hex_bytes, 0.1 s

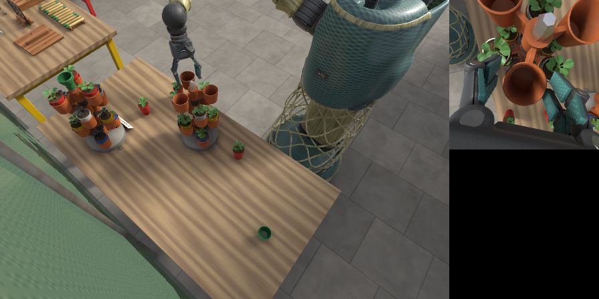R -153 785 809, 11 94 -31, -93 -1 -36, 76. Base. Camera 1129, 0 86 50, 100 0 0

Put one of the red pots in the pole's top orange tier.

8167FD7BB800800800529800800800
